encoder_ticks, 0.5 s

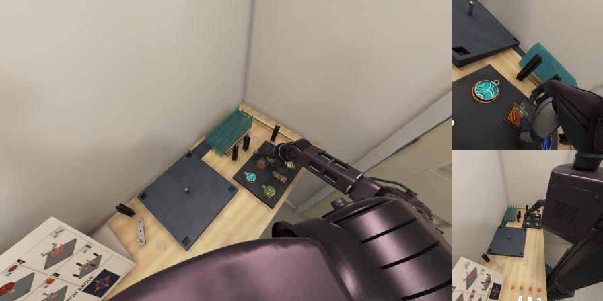R joints -4 52 -20 96 60 -39 -20, 403 -287 896, 0 0 -100, 86 51 1, 15, tips 14 20 90, 15 58 92, 5 38 53, -9 35 47, -18 35 43. Torso joints 847. Base. Camera 115 -26 1554, 50 -17 -85, -33 -95 0
2003,2642,1824,3145,2734,1605,1824,15,14,20,90,15,58,92,5,38,53,-9,35,47,-18,35,43,847,0,0,2048

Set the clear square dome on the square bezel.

2013,2619,1804,3095,2747,1631,1781,0,16,29,87,16,49,88,5,38,52,-9,36,47,-18,35,42,847,0,0,2048
